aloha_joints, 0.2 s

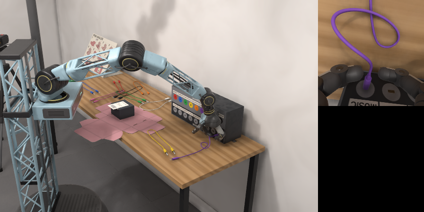R joints 22 65 31 72 -28 39 -121, 940 -39 36, 21 15 -97, -66 75 -3, 24, tips 0 -25 158, 30 124 158, 0 22 160, -30 123 158. Torso joints 537. Base. Camera 609 -1930 1112, 1 91 -42, 100 -1 0
[0.392, 1.133, 0.539, 1.255, -0.491, 0.674, -2.119, 0.16, 0.000, -0.025, 0.158, 0.030, 0.124, 0.158, 0.000, 0.022, 0.160, -0.030, 0.123, 0.158, 0.537, 0.000, 0.000, 0.000]

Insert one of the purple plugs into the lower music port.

[0.396, 1.126, 0.540, 1.262, -0.491, 0.675, -2.120, 0.14, 0.000, -0.023, 0.158, 0.030, 0.125, 0.157, 0.000, 0.021, 0.161, -0.030, 0.124, 0.157, 0.537, 0.000, 0.000, 0.000]
